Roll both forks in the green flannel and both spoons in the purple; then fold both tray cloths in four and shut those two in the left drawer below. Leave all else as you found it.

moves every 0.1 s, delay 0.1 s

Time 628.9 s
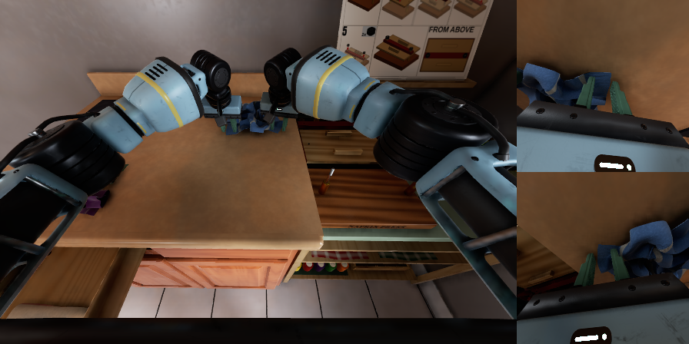C548 R517588380505595531402499519025e559537300 L473590379505595530400503507025e428547300 E500549

hold
hold
R501504501
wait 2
R501503500
hold
R501504501
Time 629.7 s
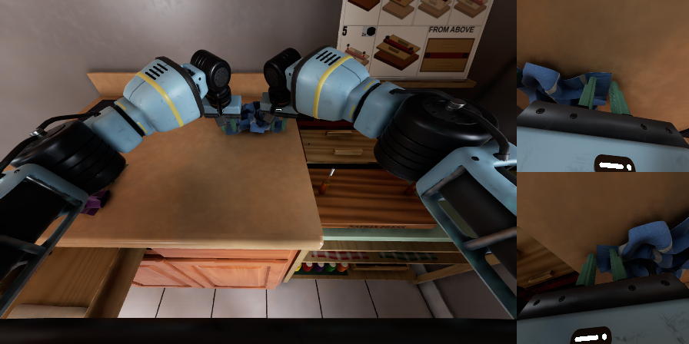C548 R517588380505595531402499519025e559537300 L473590379505595530400503507025e428547300 E500549

hold
R501504501499500500496 L500505501500500501495
hold
L500504501
hold
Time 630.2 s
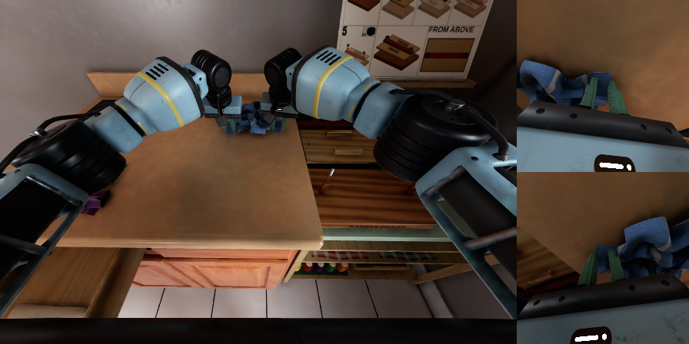C548 R517588380504595530402498519021e559537300 L473590379505595530400503507021e428547300 E500549

hold
hold
L499505501
hold
L499504501
hold
hold
hold
L499505501
hold
hold
L499504501
hold
hold
L500505501
hold
hold
L499504501
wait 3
L500505501
hold
hold
L499504501
hold
hold
L500505501
hold
hold
L499504501
hold
hold
L500505501
hold
hold
L499504501
hold
hold
L500505501
hold
hold
L499504501
hold
hold
L500505501
R501504501500500499494 L500505501500499500495
hold
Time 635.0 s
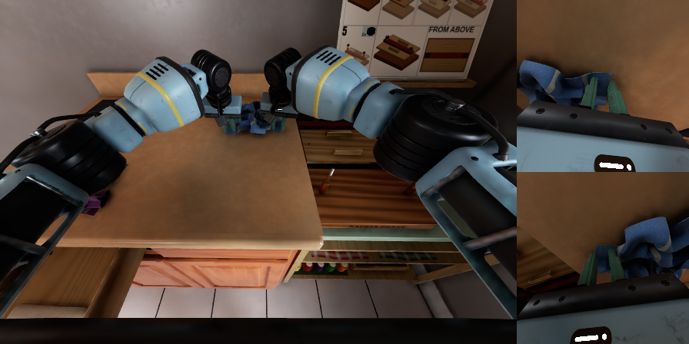C548 R517588380504595530402498519019e559537300 L473590379505595531400503506016e428547300 E500549

L499504501
hold
R501504501500500499496 L500505501500500501496
hold
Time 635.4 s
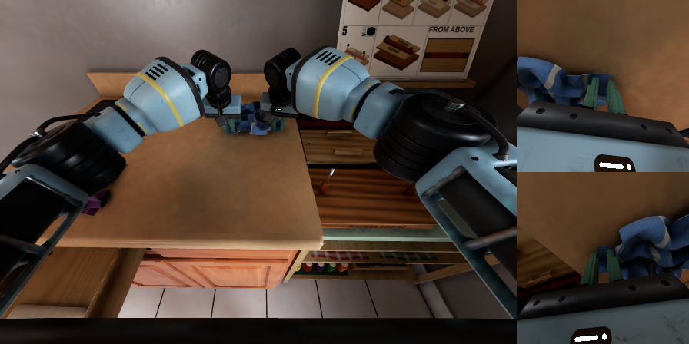C548 R517588380505595531402499519012e559537300 L473590379505595531400503506013e428547300 E500549

L500504500
hold
R500504500499501500497 L500505501499500500496
hold
hold
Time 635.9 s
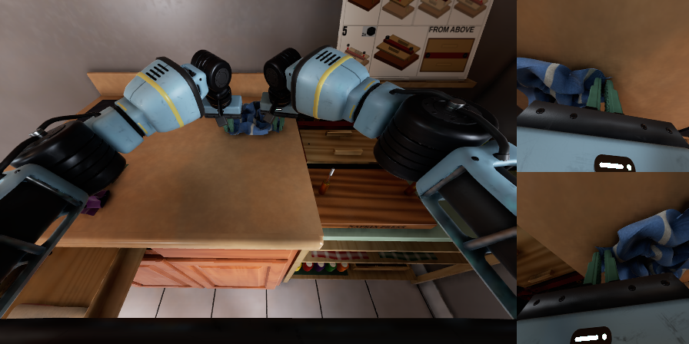C548 R517588380505595531402499520008e559537300 L473590379504595531400503506008e429547300 E500549

L500504500
R500504500499499500497 L500504500500501500497
hold
R501505501500500499507 L500505501499500500505
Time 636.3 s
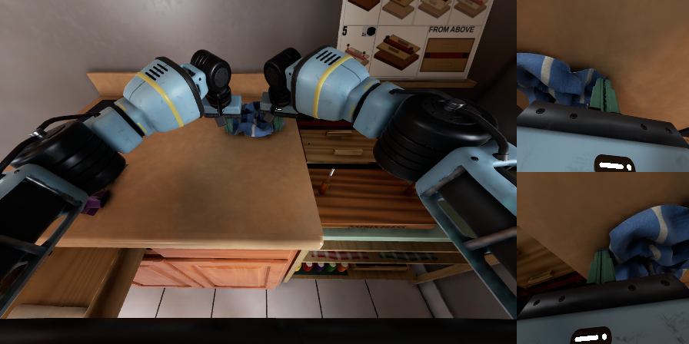C548 R517588380504595530402498519000e559537300 L473590379505595531400503507002e428547300 E500549

hold
R500504500
R500504500499500500495 L500504501500500501495
hold
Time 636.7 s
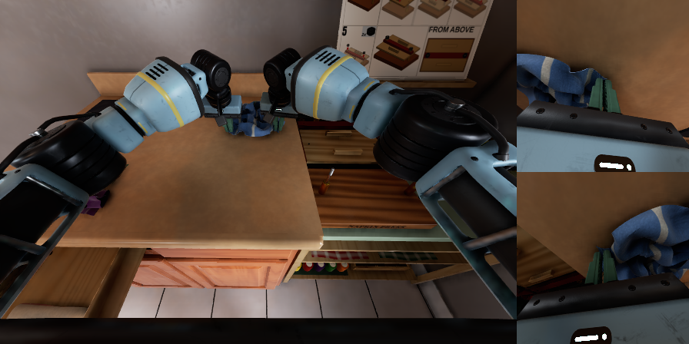C548 R517588380505595531402499520001e559537300 L473590379504595531400503506002e429547300 E500549

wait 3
L500505500
R500505501
hold
hold
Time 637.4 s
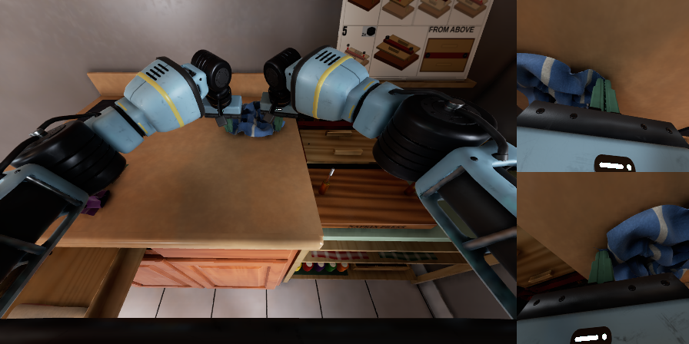C548 R517588380505595531402499520000e559537300 L473590379504595531400502506002e428547300 E500549

R500501500500500500500
R501501500500500500510
R502499500500500501508
R503497499500500502523
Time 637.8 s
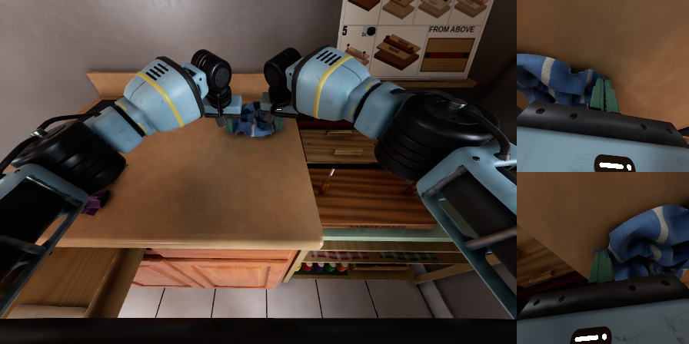C548 R518587379504595531402498520006e560537300 L473590379504595531400502506002e428547299 E500549

R504496499
R504497500500500502522
R503498500
R504499500
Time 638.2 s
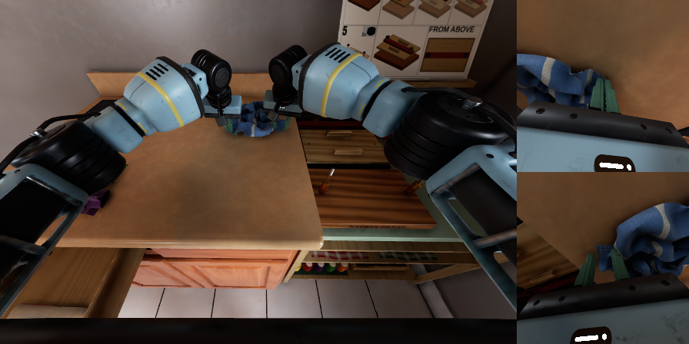C548 R520586379502595531402496520029e564536300 L473590379504595531400502506002e428547299 E500549

hold
hold
hold
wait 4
R499501501
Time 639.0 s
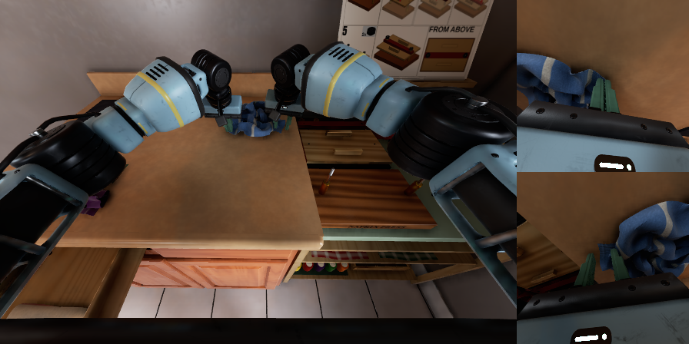C548 R520586379502595531402496520029e564536300 L473590379504595531400502506002e428547299 E500549

R499502501500501501500
R498503501500502501500
R499503501501503500500
R499503500
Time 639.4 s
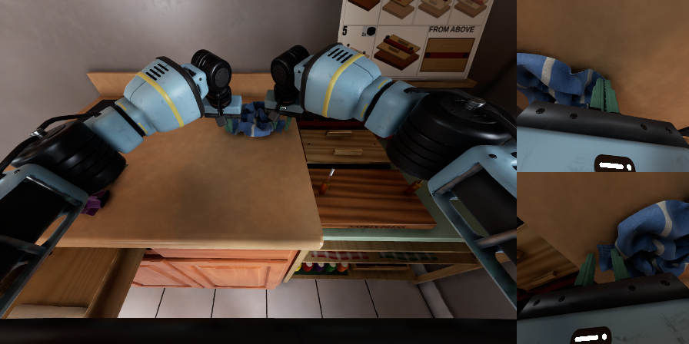C548 R519586379502595531403495522029e564537300 L473590379504595531400502506002e428547299 E500549

hold
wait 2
R500501501
R500502502
hold
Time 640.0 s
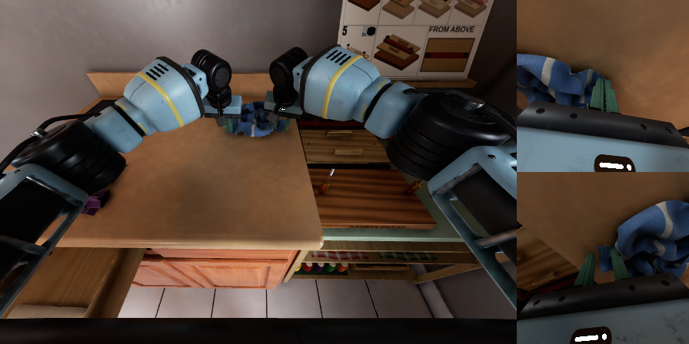C548 R519587379502595532403495523029e564537300 L473590379504595531400502506002e428547299 E500549

R499502501
R499502501
R500503501
hold
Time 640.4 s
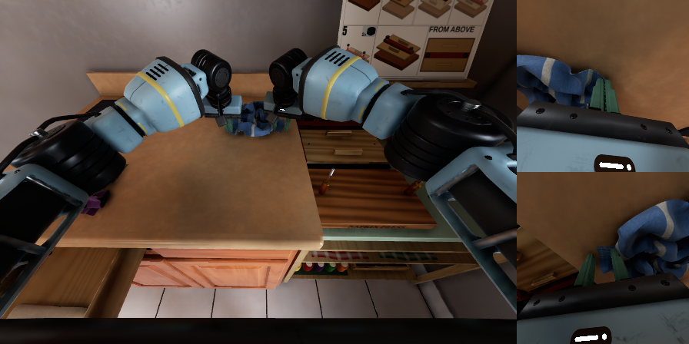C548 R519588379502595532403495523029e564537300 L473590379504595531400502506002e428547299 E500549

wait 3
R500503501
hold
R500504501
hold
hold
R500504501499500500495
hold
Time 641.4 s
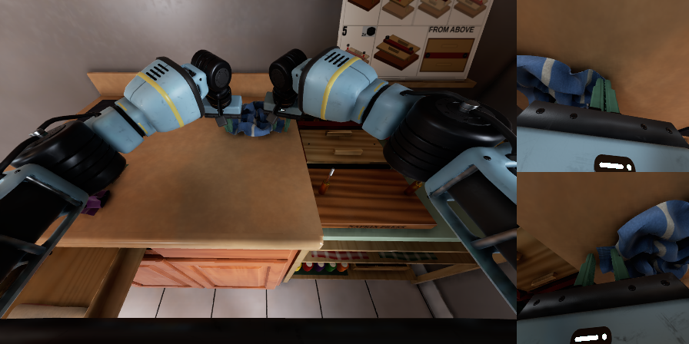C548 R519588380502595531403495523024e563537300 L473590379504595531400502506002e428547300 E500549

hold
R501504501500500500500
R501504501500500500495
hold
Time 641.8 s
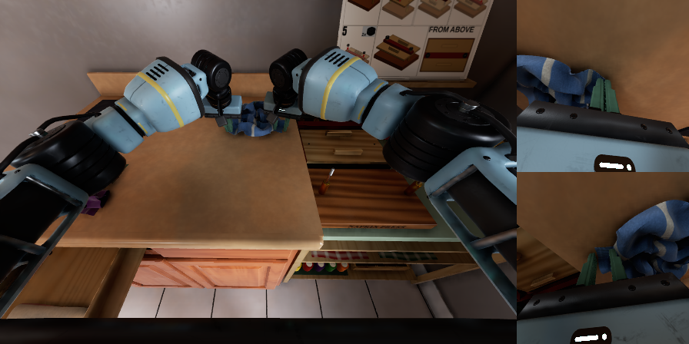C548 R519588380502595532403494522019e563538300 L473590379504595531400502506002e428547300 E500549

R500504501500500500494
hold
hold
R501504501499500499500
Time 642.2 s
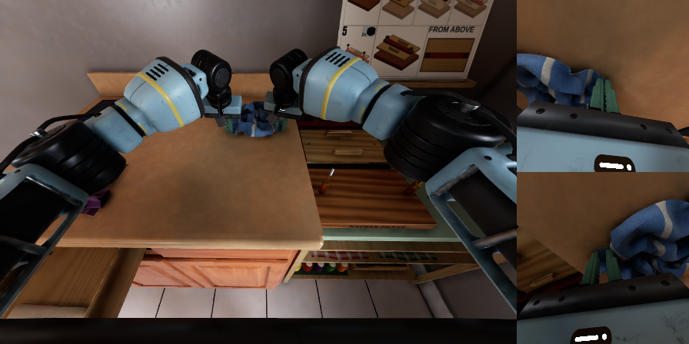C548 R519588380502595532403494522013e564538300 L473590379504595531400502506002e428547300 E500549

R501504501499500499496
hold
hold
hold
R501504500500500500497
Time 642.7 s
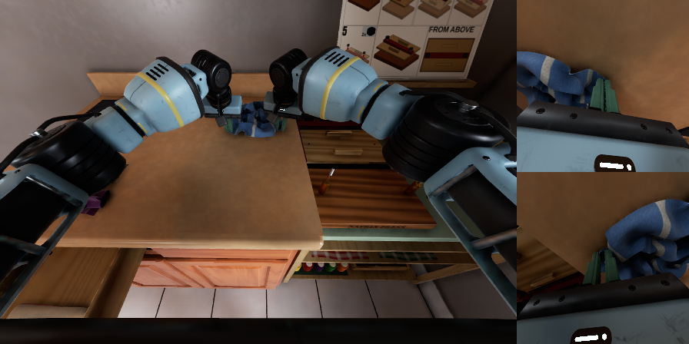C548 R519588380502595532403495522009e563538300 L473590379504595531400502506002e428547300 E500549

hold
R501504501499500499505
R500504501499500499500
R500504501500500500495
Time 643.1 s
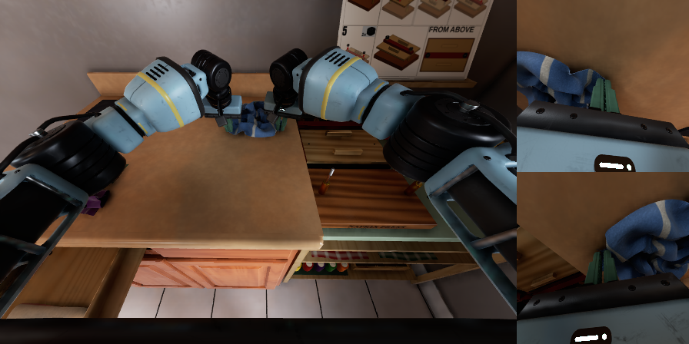C548 R519588380502595531403495522005e563538300 L473590379504595531400502506002e428547300 E500549

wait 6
R500504500
hold
hold
hold
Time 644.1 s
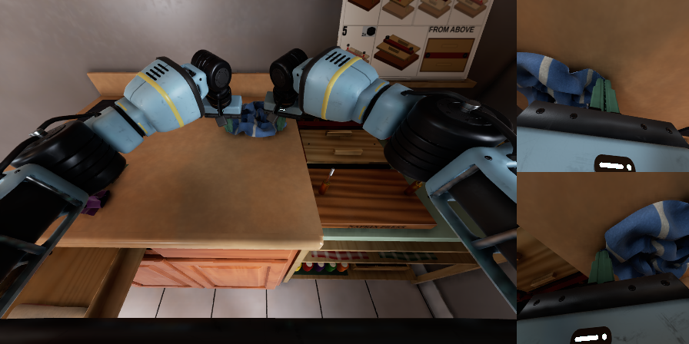C548 R519587380502595532403494523000e564538300 L473590379504595531400502506002e428547300 E500549

R500502500 L500502500
R500500499499499499500 L499500499500500499500
R501496497500497499500 L499496498
R500493496501496499500 L498492497500500499500
R501490495501496500500 L498489496501500498500
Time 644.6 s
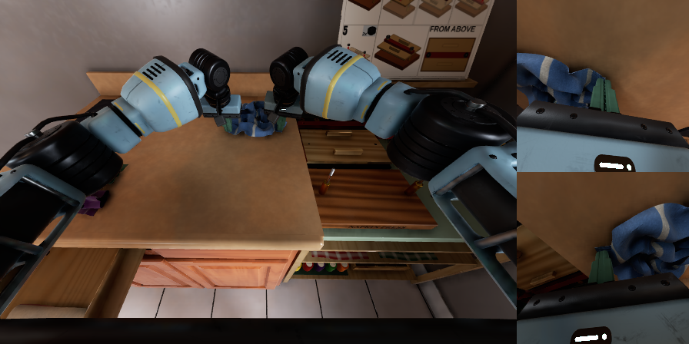C548 R519586378502595532402495519000e566536299 L472588378505595531400503506002e427547299 E500549

R501490495501496501500 L497489495501500498500
R501490495501495501500 L497490494501500498500
R501491494502495501500 L497491495502500498500
R501491494502496501500 L497491495502499497500
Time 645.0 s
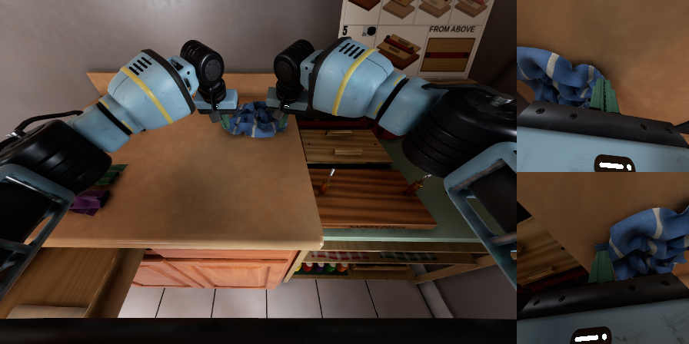C548 R520581376498594534401494512000e572535299 L471583376508594533400506506002e421547298 E500549

R501492495501496501500 L497492495
R501494496 L498494496500500498500
R501496497500498500500 L498496497500500499500
R500498498 L499498498
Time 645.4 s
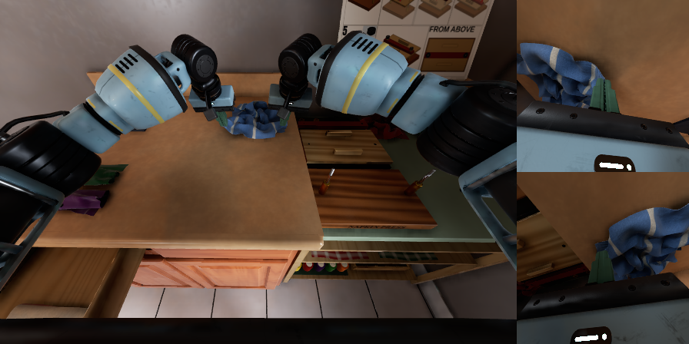C548 R520579374496593535401493508000e575534298 L470580374510593534401509505002e418546298 E500549

R500499499
hold
hold
R500500501500500500510 L497500500
L495499500
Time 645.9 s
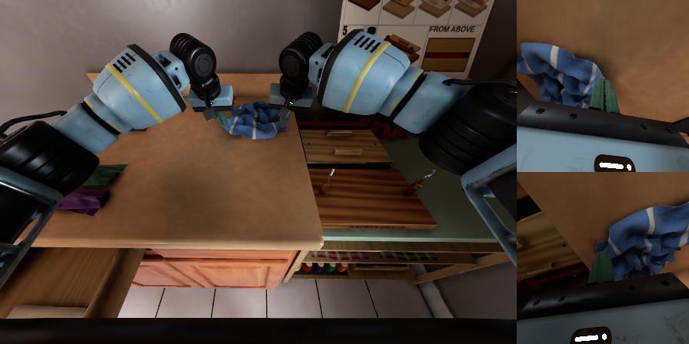C548 R520578374496593535401493507000e575534298 L470580374510593534401509505002e418546297 E500549

R499501501 L493499499500500499500
R499501501499500500509 L491499499
R499501502499500499500 L489500499
R499500502499500499508 L489500499501500499500
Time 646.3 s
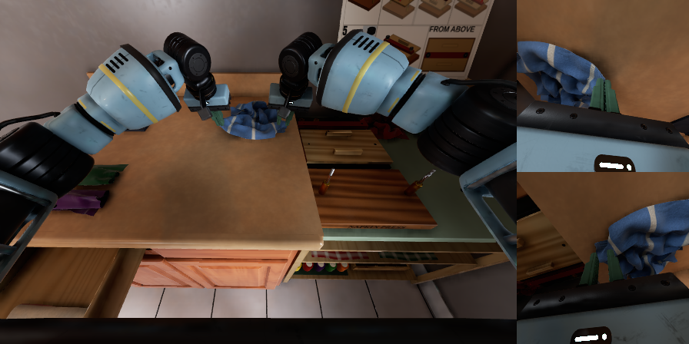C548 R520579374496594535400493507019e574534299 L466580374511593535401510505002e414547297 E500549

R499500502498500499500 L489499499
R499500502498500499508 L489499499
R499501502 L490499499
R499501502499500500503 L490500499
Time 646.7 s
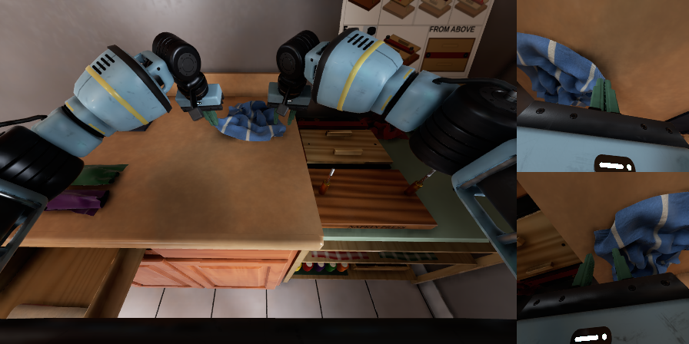C548 R520579375498595532400495507035e571534299 L462579373512593536401511505002e410548295 E500549

L492499499500500499500
R500500501 L494499499
hold
hold
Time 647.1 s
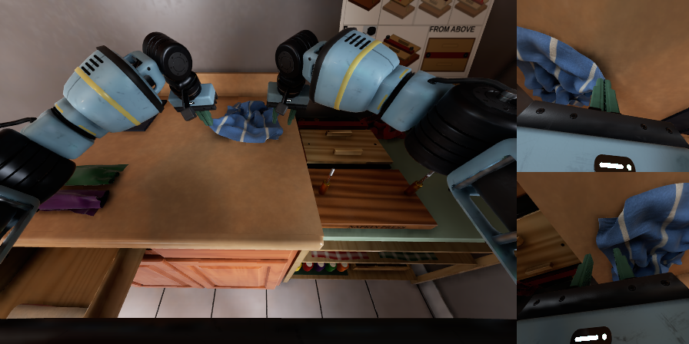C548 R519579376498595532400495507038e570534299 L459579373512593536401511505002e408548294 E500549

hold
hold
R499501498499501500500
R497502495498503500495
R496503493496505501500
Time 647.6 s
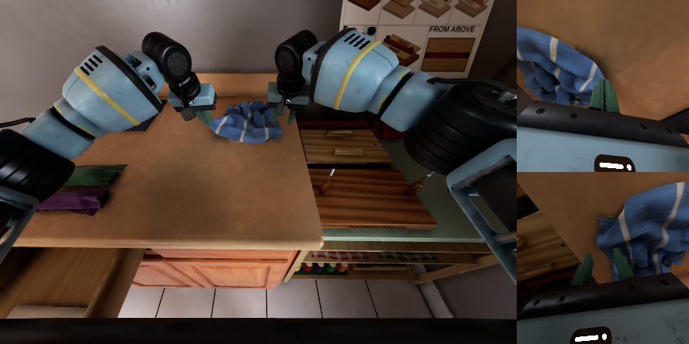C548 R519579375498595530401495509033e569534299 L459579373512593536401511505002e408548294 E500549

R495503491494506501496
R495504489493507501500
R495505489493507502500
R496507491494506502500
